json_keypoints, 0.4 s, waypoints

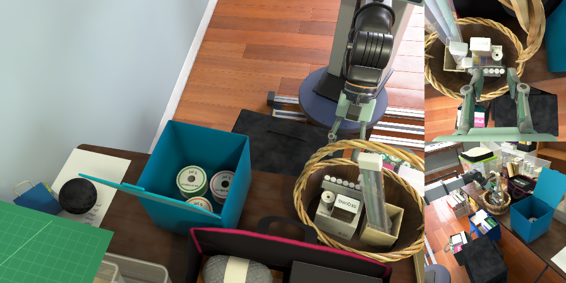R 807 260 236, 54 15 -83, 28 -96 0, 40. Base. Camera 1296 364 966, -39 -42 -82, -60 79 -12
{"arm": {"points": [742.6, 241.4, 335.2, 799.0, 288.5, 235.7, 815.5, 230.9, 235.8]}, "base": [0.0, 0.0, 0.000]}

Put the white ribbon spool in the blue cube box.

{"arm": {"points": [808.4, 255.0, 275.2, 844.8, 297.0, 164.7, 862.2, 239.6, 165.0]}, "base": [-0.1, 0.2, 0.000]}
